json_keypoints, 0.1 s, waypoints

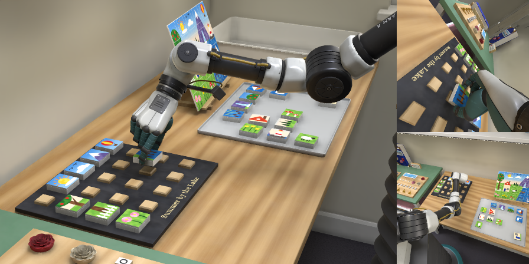R 587 -365 60, 24 -13 -96, 51 86 0, 30, tips 15 16 124, 15 77 125, 6 45 64, -10 42 57, -22 41 51. Base. Camera 687 871 686, -15 -90 -42, -99 15 3
{"arm": {"points": [558.9, -348.7, 175.2, 574.7, -386.3, 59.6, 600.0, -343.6, 59.8], "thumb": [15.0, 16.1, 124.2], "index": [14.8, 76.6, 125.5], "middle": [6.3, 45.0, 63.7], "ring": [-9.7, 42.5, 56.7], "little": [-22.1, 41.3, 51.4]}, "base": [0.0, 0.0, 0.000]}

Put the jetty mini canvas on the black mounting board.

{"arm": {"points": [558.9, -348.8, 158.0, 578.5, -380.1, 42.5, 596.3, -350.0, 42.7], "thumb": [15.1, 24.2, 123.2], "index": [15.6, 68.6, 124.4], "middle": [6.4, 44.9, 63.8], "ring": [-10.0, 42.8, 57.3], "little": [-21.9, 41.3, 51.3]}, "base": [-0.1, 0.7, 0.000]}
